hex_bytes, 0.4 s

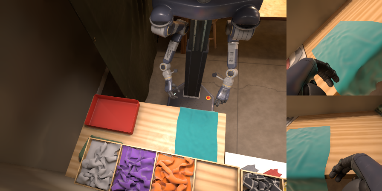R 42 1366 683, 58 76 -31, -47 -1 -88, 41, tips 15 19 125, 23 74 126, 6 75 125, -10 40 66, -21 39 60. L 333 1363 596, -7 99 -13, 46 15 88, 41, tips 15 -19 125, 24 -75 125, 6 -74 126, -10 -40 66, -22 -39 59. Base. Camera 1436, -15 88 45, 99 16 0

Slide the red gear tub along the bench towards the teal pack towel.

87A8726C37BF6E986A9368008008008008008008008008008008008008008008007EA7B46DB76E8087FF929800800800800800800800800800800800800800800800800800800
